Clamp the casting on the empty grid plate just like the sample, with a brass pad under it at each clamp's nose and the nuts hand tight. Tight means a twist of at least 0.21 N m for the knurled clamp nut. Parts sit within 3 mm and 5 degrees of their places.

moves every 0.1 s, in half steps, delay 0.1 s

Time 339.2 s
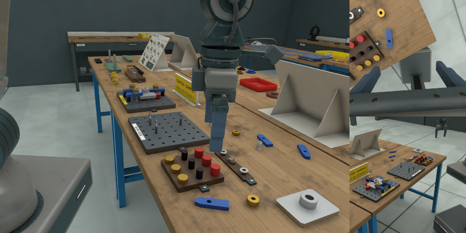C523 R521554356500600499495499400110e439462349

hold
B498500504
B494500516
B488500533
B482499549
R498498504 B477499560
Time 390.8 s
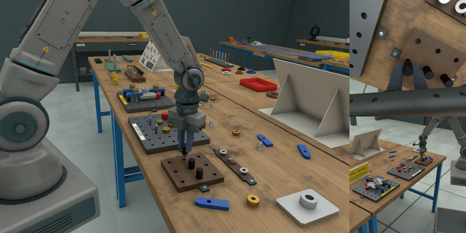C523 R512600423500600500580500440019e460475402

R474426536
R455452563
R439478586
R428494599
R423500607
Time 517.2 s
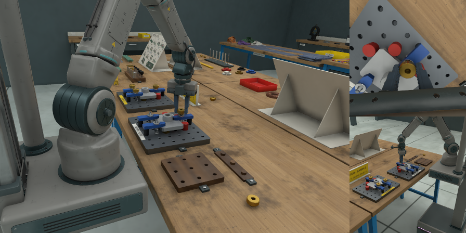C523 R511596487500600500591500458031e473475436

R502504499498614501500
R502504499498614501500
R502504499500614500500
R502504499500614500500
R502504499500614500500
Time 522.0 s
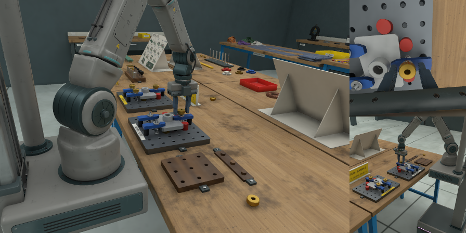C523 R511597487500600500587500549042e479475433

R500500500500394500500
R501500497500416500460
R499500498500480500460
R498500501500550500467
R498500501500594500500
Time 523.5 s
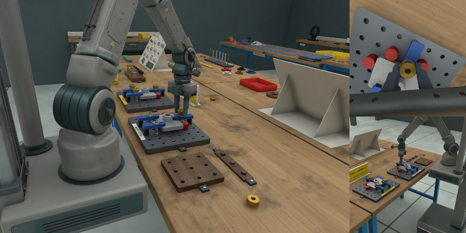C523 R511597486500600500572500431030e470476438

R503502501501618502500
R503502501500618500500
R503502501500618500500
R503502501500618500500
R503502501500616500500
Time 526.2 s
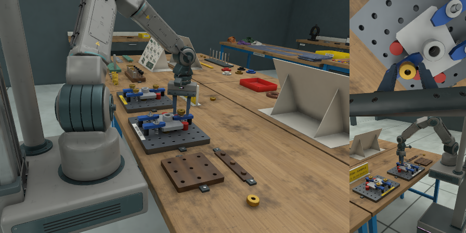C523 R511597487500600500400500504041e449485453

R500500500502384499500
R500500500500384500500
R500498500500384500500e530486480
R502498499500384500500
R500500500500384500500
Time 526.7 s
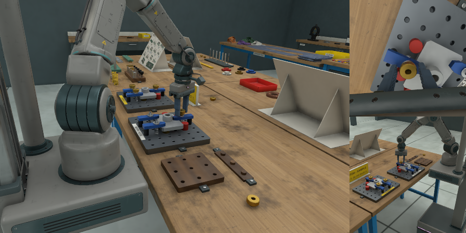C523 R511597487500600500448500415041e458480447

R500500500500384500500
R500498500502384499500
R501498497502384499500
R502500499500384500500
R500500500500384500500
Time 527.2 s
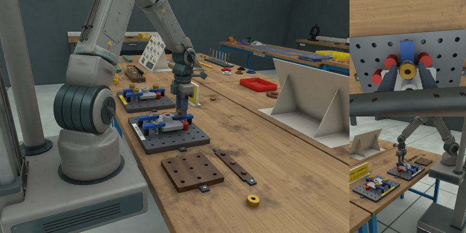C523 R511597487500600500549500413041e467477441

R500500500500384500500
R500500500500384500500e523498484
R500500500500384500500
R500500500500384500500
R502498499502384499500
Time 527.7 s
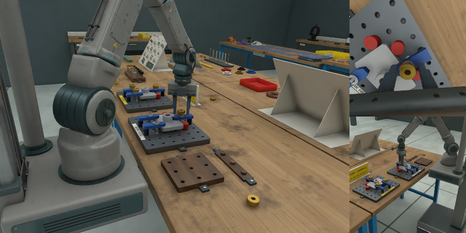C523 R511597487500600500600500501041e474476436

R500500500502384499500
R500500500500384500500
R500500500499386498500
R502500499500396500500
R499500498500418500460
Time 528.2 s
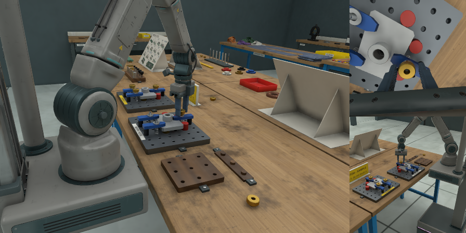C523 R511597487500600500549500587041e482476431

R500500500500484500460
R499500503500550500470e481498511
R498500501500592500500
R499500503500610500500
R499500503500618500500
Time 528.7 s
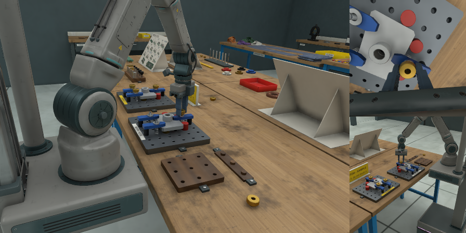C523 R511597486500600500566500575030e482476431

R501500502500618500500
R501500502500618500500
R501500502500618500500e467502523
R502500503500620500500
R502500503500620500500
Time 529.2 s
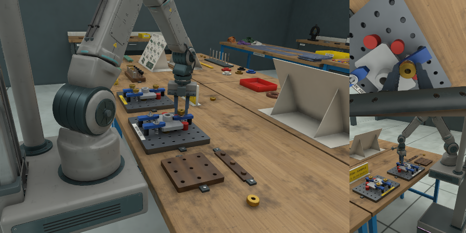C523 R511597486500600500598500479030e474476436

R502500503500618500500
R502500503500618500500
R502500503500618500500
R504500502500618500500
R504500502500618500500e464510525
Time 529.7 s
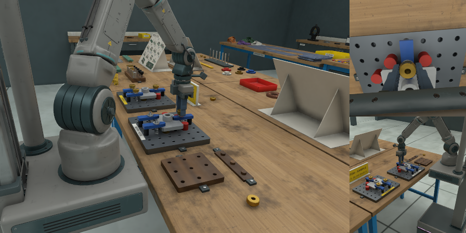C523 R511597486500600499529499404030e467477441

R504502502500618500500
R503502501500618500500
R503502501500620500500
R503502501500620500500
R503502501500618500500
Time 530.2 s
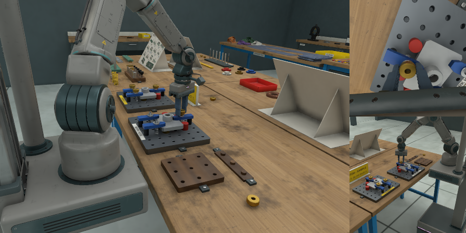C523 R511597487500600500431500428030e458480447

R502502499498618501500e460524530
R502502499498618501500
R502502499498618501500
R502502499498616501500
R502502499498608501500
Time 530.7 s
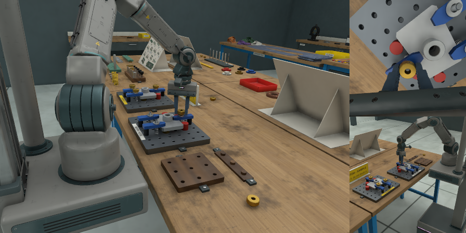C523 R511597487500600500403500525030e449485453

R502502499498590501500
R502502499500554500500
R500502500500522500500
hold
hold
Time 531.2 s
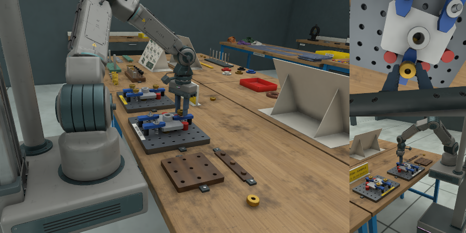C523 R511597487500600500429500571030e443490458

R500502500500466500512e505496497
R500502500500428500500
R502500499502402499500
R502498499502390499500
R499498498500386500500
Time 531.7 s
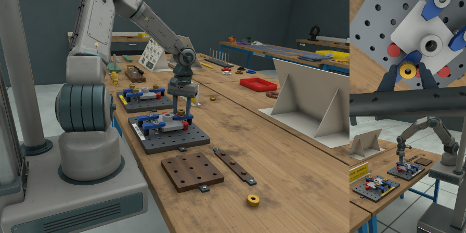C523 R511597487500600500403500524042e447487455

R500500500500384500500
R500500500502384499500
R500498500502384499500
R500498500500384500500e529486479
R500500500500384500500
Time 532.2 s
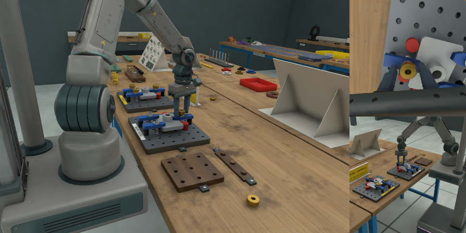C523 R511597487500600500432500427042e457480448

R500500500500384500500
R501498497500384500500
R500498500502384499500
R500500500500384500500
R500500500500384500500
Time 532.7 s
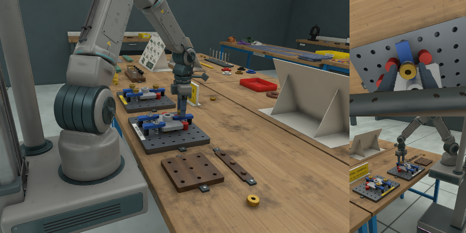C523 R511597487500600500531500405042e465477442

R500500500500384500500
R499500498502384499500
R500500500500384500500e523496484
R502498499500384500500
R500500500500384500500
